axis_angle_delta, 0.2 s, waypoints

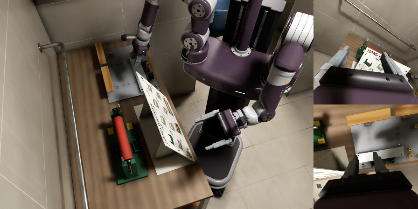R 116 -484 216, 18 -27 -95, -70 -71 7, 43. L 446 15 344, 62 -71 -32, -63 -70 34, 94. Base. Camera 942 119 1170, -52 -31 -80, -47 88 -3

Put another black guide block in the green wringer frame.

right position: -5.0 1.9 -1.6; rotation: 0.99 0.12 0.01 2.3
left position: 0.0 0.0 0.0; rotation: -0.47 -0.21 0.85 0.1
base: 0.0 0.0 0.0
